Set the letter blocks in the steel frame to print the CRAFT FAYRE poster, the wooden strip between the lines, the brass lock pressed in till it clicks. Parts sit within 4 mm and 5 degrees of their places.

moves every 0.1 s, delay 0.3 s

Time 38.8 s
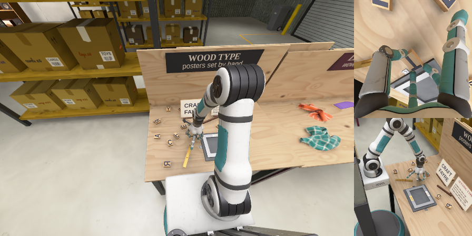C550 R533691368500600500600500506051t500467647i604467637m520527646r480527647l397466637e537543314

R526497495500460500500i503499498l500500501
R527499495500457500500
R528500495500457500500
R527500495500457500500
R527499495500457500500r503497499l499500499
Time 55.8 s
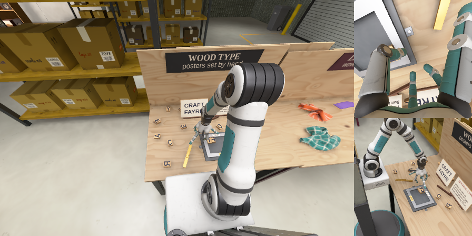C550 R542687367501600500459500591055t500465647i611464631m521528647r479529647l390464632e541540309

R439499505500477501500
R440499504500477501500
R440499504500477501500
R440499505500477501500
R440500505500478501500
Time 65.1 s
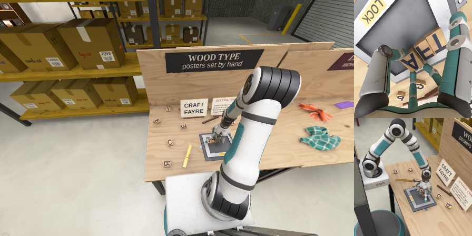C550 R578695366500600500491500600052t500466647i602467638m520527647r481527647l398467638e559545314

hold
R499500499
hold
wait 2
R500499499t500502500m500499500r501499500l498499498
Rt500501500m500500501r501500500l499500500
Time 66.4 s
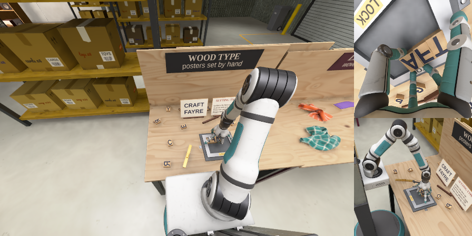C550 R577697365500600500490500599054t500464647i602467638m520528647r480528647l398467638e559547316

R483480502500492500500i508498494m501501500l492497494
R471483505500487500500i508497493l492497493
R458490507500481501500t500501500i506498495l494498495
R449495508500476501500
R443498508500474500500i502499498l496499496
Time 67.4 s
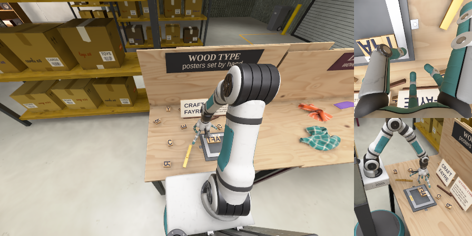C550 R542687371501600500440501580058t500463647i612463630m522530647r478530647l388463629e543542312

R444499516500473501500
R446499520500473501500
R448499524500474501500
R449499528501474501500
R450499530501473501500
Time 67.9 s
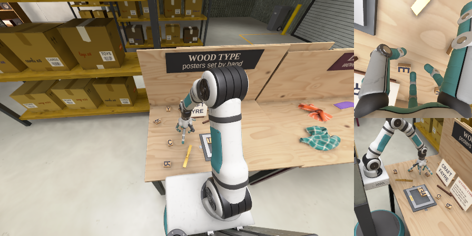C550 R511687379501600499408501540058t500463647i612464629m522530647r478530647l387463629e529545315

R450499530500473501500
R450499530500474501500
R451499530500474501500
R453500529500474501500
R456502527501476501500
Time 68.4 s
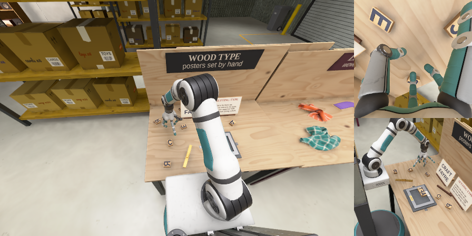C550 R483687395501600499400501491058t500463647i612464629m522530647r478530647l387463629e516556324

R464505522501481501500
R474507516501487501500
R486507508501492501500
R495506503
R499503501
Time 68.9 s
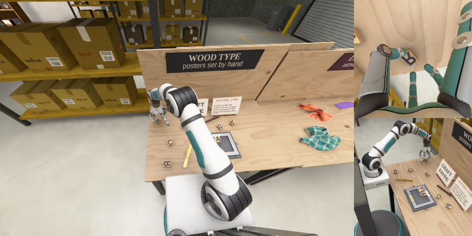C550 R460689409501600499413500450058t500463647i612464629m522530647r478530647l387463629e504573332

R501501500500500500500
R501500499
hold
hold
hold
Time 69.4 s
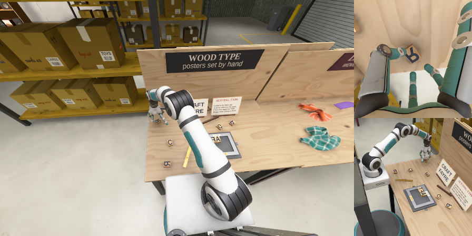C550 R457692411501600500416500446058t500463647i612464629m522530647r478530647l387463629e502579334

hold
hold
R502498499
R503498499
hold
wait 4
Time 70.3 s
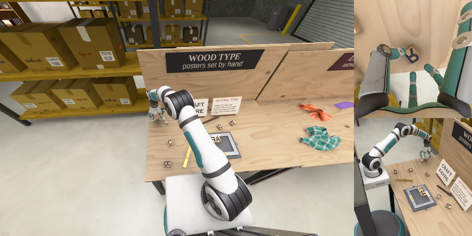C550 R457691411500600500416500446058t500463647i612464629m522530647r478530647l387463629e502579334

hold
R501502499t500497500m501502500r499502500
R500505499t500496500m502503500r498503500
R500510499
R500514499
R500515499
R501513499
R501507499
R501502499
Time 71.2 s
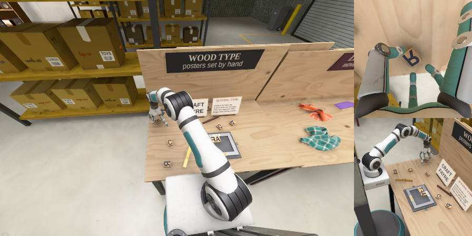C550 R457696411501600500416500446065t500460647i612464629m524532647r477533647l387463629e501582335

R501500499
hold
hold
hold
Rt500505500m497497500r502496500
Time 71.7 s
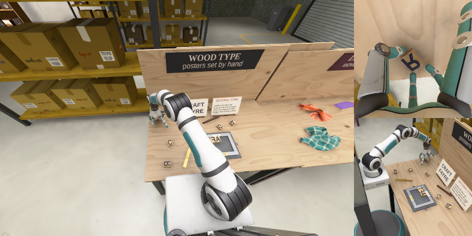C550 R456700411501600500416500446065t500459647i612464629m524533647r476533647l387463629e500584336

Rt500506500m495494500r505493500
Rt500506500m497495500r503495500
Rt500506500m497495500r504495500
Rt500502499m499499499r501499499
Rt500504498i498501502m498497498r503497498l503501503
R501497499i495501504l505502504
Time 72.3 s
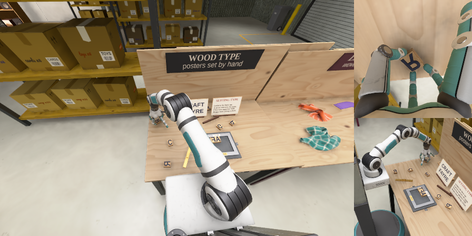C550 R457700411501600500416500446053t500466647i612464629m520528647r480528647l387463629e500584336

R501493499t500505499i494502505m498497499r502496499l506502505
R502486499t500505499i494502505l506502505
R503479498
R508474495500503501500i496501503l504501503
R516474491500508501500i496501503l504501503
R529480485500513500500
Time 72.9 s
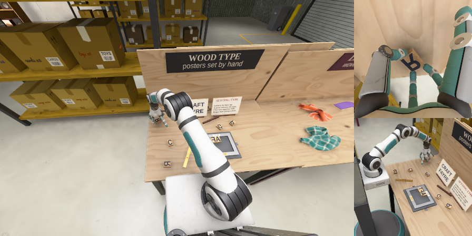C550 R457697411500600500416500446051t500466647i606465634m520527646r480527647l394465634e501582335

R541488477500518500500
R549494472500523500500
R554497470500526500500
R556498470499526499500
R556499469499526499500
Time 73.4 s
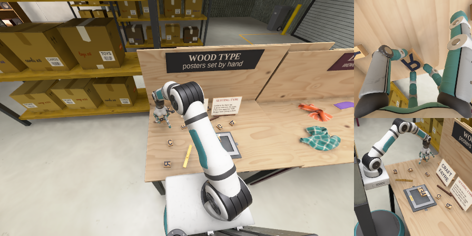C550 R471687403499600500406500467051t500466647i602467638m520527646r480527647l398467638e508567329

R556499469500527500500
R557499469500527500500
R558499471499526499500
R558499474499526499500
R559499478500526500500
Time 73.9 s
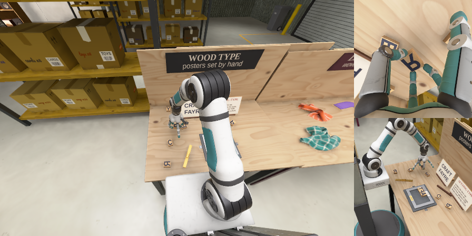C550 R500687387499600501401499517051t500466647i602467638m520527646r480527647l398467638e522551321

R561499483500526500500
R562499487500526499500
R563499489499526499500
R563499491499527499500
R564499491500527499500
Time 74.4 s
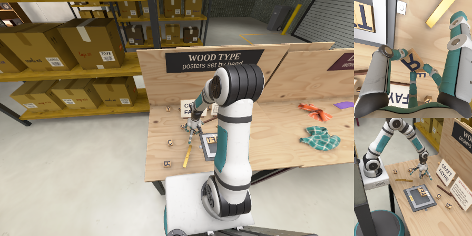C550 R532687375499600500421499562051t500466647i602467638m520527646r480527647l398467638e536543314

R563499490500526499500
R563499490500526500500
R558501492500524499500
R551503493500521499500
R538504494500516499500
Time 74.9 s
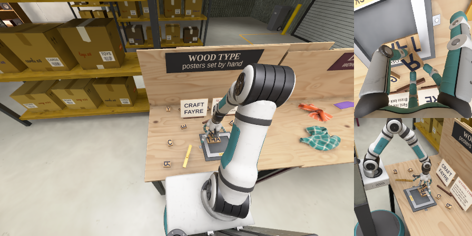C550 R566687369499600500461500592051t500466647i602467638m520527646r480527647l398467638e551542311

R524505496500510499500
R512504497500505499500
R504502499
hold
hold
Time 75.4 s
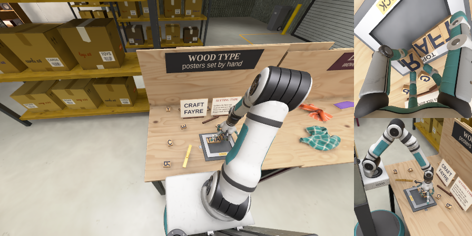C550 R587689367500600500491500600051t500466647i602467638m520527646r480527647l398467638e562544311

R500499499
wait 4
R499500499
hold
hold
hold
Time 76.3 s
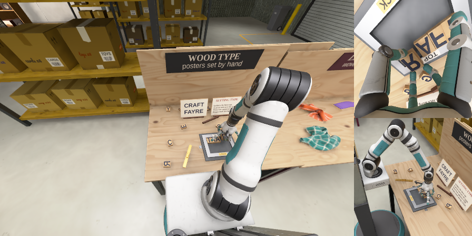C550 R587690367500600500491500600051t500466647i602467638m520527646r480527647l398467638e563545312

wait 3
R500501499
R499505499
R499510498
R500513498
R500512499
R499510499
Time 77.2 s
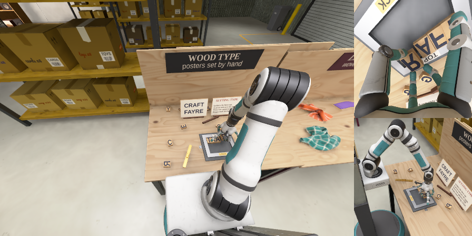C550 R587691367500600500491500600051t500466647i602467638m520527646r480527647l398467638e563545313

R498506499
R498502499
hold
R499500498
hold
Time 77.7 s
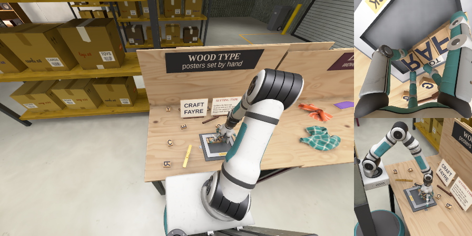C550 R587697366500600500491500600051t500466647i602467638m520527646r480527647l398467638e564548316

hold
R500499499t500504499m499498500r501497499
Rt500501500m500499500r500499500
Rt500499500m500501500r500501500
R500498499r500501500
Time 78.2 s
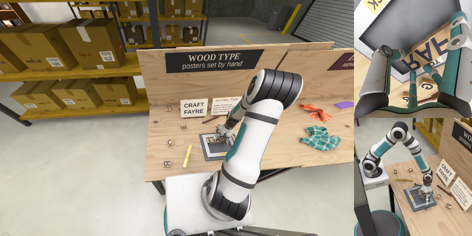C550 R586697366500600500491500600051t500466647i602467638m520527646r480527647l398467638e564548316

R500495499t500499500m501501500r499501500
R500491499t500499500m501501500r499501500
R498485499500497500500t500498500m502502500r498502500
R494480499500494500500i504499497m501501500l496499497
R485481498500486500500i507498494l493498494
R476484497500477500500i509497493l491497493
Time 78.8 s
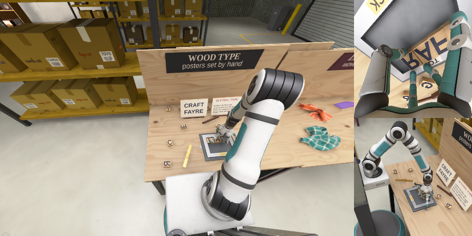C550 R586695366500600500491500600055t500465647i602467638m520529647r479529647l398467638e563547315

R466490497500468500500
R460495496500462501500i505499496l496499496
R456498496500458501500l498500498
R455499496500457500500i501500499r500499500
R455500495500457500500
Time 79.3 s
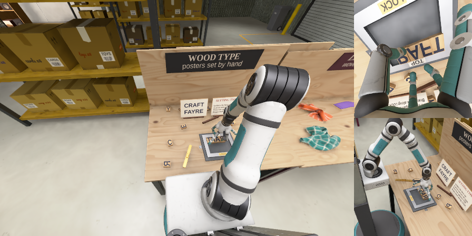C550 R576687366501600500458500591058t500463647i611464631m521530647r478530647l389464631e556542309

R455499495500457501500
R455499495500457501500
R456499495500457501500
R456500495500457500500
R456500495500456500500
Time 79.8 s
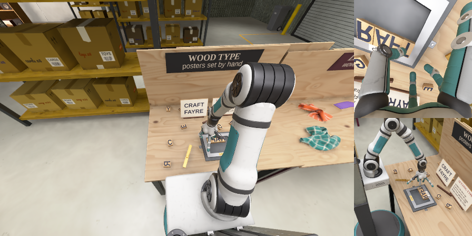C550 R552687364500600500406500533058t500463647i612464630m521530647r478530647l387464629e546539307

R455499496500456501500
R456499496500457501500
R456499495500457501500
R456499495500457501500
R456499496500457501500
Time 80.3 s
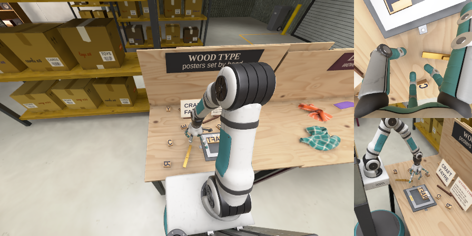C550 R527687362501600500412501453058t500463647i612464629m521530647r478530647l387464629e535539307

R456499496500457501500
R457500495500458501500
R460501496500461501500
R468504496500468500500
R477507497500476500500
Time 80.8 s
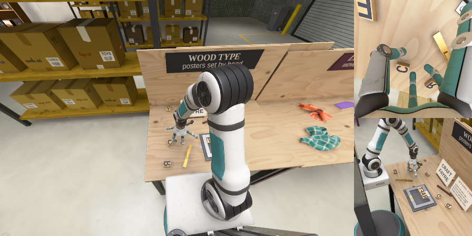C550 R502687360501600500474500403058t500463647i612464629m521530647r478530647l387464629e525540306

R487508498500485501500
R494507499500493501500
R499505499
hold
hold
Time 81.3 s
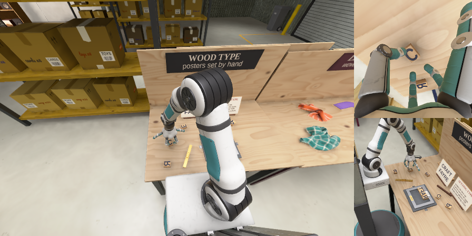C550 R487690359501600500527500404058t500463647i612464629m521530647r478530647l387464629e516544308

hold
hold
hold
R502499500
hold
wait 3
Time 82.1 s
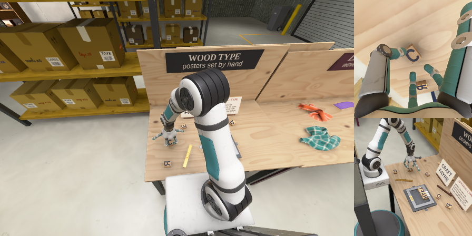C550 R486691359500600500529500404058t500463647i612464629m521530647r478530647l387464629e516545309

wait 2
R501502499t500498500m502502500r499502500
R501506499t500497500m502503500r499503500
R501511498t500497500
R501515498t500498499
R501515499
R501512499
R501507499
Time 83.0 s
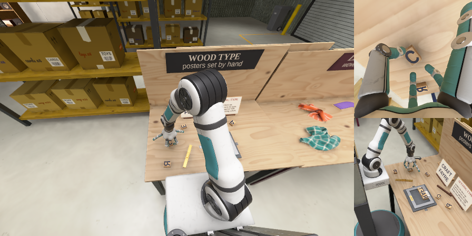C550 R486694358500600500529500404063t500460647i612464629m523532647r477532647l387464629e515546311

R501503499
hold
hold
hold
Rt500503500m498496499r502496499
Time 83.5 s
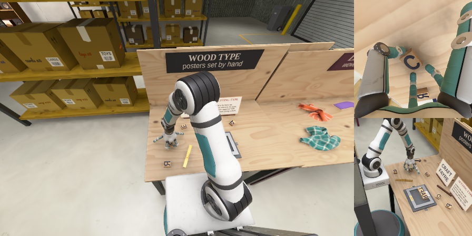C550 R486700358500600500529500404064t500459646i612464629m523533647r477532647l387464629e512549314

Rt500507500m496494499r505493499
Rt500510500m494491500r503495500
Rt500505500m498497500r503496500
Rt500499500m498497500r500499500
Rt500503499i499500501m499498499r502497499l501500501
R501498499i495501504l504501504
R501494499t500505498i494502505l505501504
R501487499i494502505l506502505
R502480499500501500500t500504499i495502504m498498499l505502504
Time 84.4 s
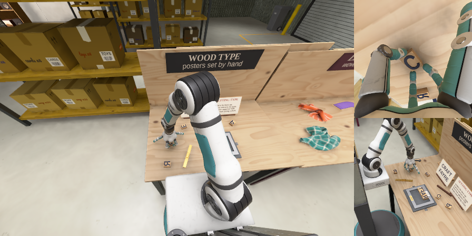C550 R486700358500600500529500404052t500465647i612464630m519527647r480527647l387464629e512549314

R507476500500505500500i495501504l505502504
R514475501500511500500i496501503m498497499l505501504
R525480502500520501500
R536487502500530500500
R544494503500537500500
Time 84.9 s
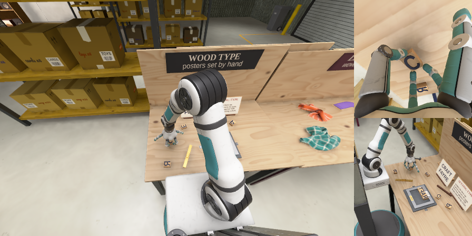C550 R487693358500600500526500403051t500466647i605466636m519527647r481527647l395466635e516545310

R548498503500541500500
R550499503500543500500
R551499504500543500500
R551499504500543499500
R551499503500543499500
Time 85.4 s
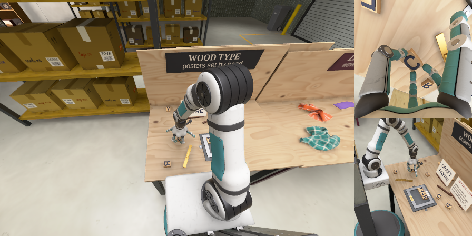C550 R506687360499600500469500405051t500466647i602467638m519527647r480527647l398467638e527540306

R550499503500544499500
R551499503500544500500
R551499504500543500500
R551500504500543499500
R550500503500543499500
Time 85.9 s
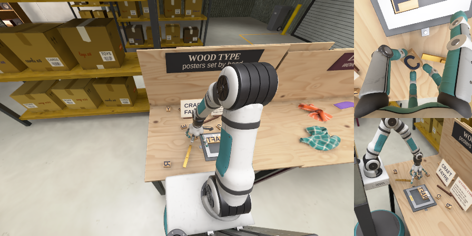C550 R533687362500600500409500458051t500466647i602467638m519527647r480527647l398467638e538539307

R550499503500543499500
R550499504500543499500
R550499503500543499500
R550499503500543500500
R550499503500543500500
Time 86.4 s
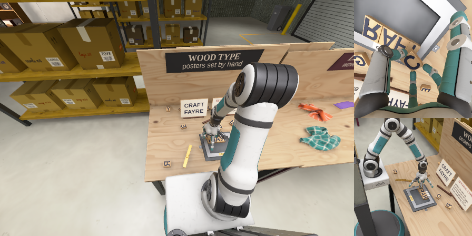C550 R561687365499600500408499538051t500466647i602467638m519527647r480527647l398467638e550540308

R546501503500540499500
R540503503500535499500
R530504501500526499500
R519504500500517500500
R509504500500509500500m500497499r501497499
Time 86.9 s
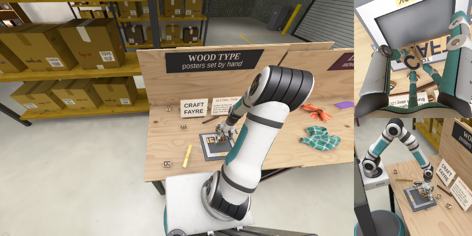C550 R587687367500600500463500593051t500466647i602467638m519527647r480527647l398467638e562543310

hold
R500500499
hold
hold
hold
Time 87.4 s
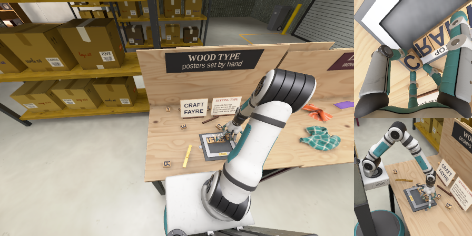C550 R596689367500600500492500600051t500466647i602467638m520527647r480527647l398467638e567547312

hold
hold
R499499499
hold
R499499499
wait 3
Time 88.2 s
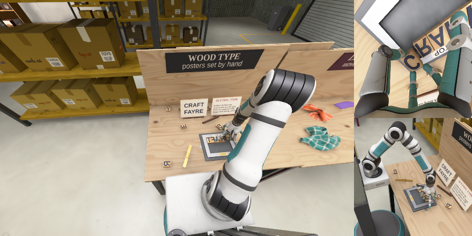C550 R596690367500600500491500600051t500466647i602467638m520527646r480527647l398467638e567546312

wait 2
R500501499m498498499
R500504499
R499507499500499500500
R498509500
R498507500
R498504499
R499502498
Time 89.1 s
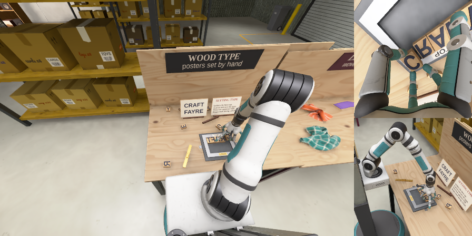C550 R596692367500600500491500600051t500466647i602467638m519527646r480527647l398467638e567547313

R499502499
R500503499
R500505499
R500505499
R500505499
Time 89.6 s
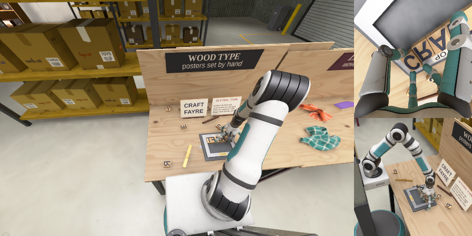C550 R595694368500600500490500600051t500466647i602467638m519527646r480527647l398467638e568549315

hold
R500501499
hold
hold
R500499499t500503499m500498500r501498500
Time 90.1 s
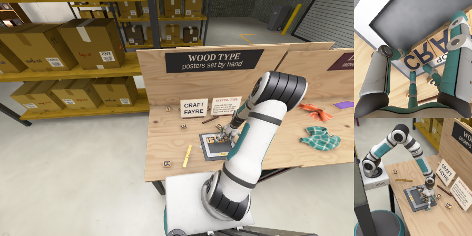C550 R595697367500600500490500600051t500466647i602467638m519527646r480527647l398467638e569550316

Rt500501500m500499500r500499500
Rt500499500m500501500r500501500
R500498499m500501500
R500495499t500499500m501501500r499501500
R500492500t500499500m501501500r499501500
R499486502500499500500t500498500i502499498m501501500l497499498
R497480507500498500500i506498495m501501500r499501500l493498495
R492480517500496500500i508497494m501501500l492498493
R488484528500494500500i507498494l493498494
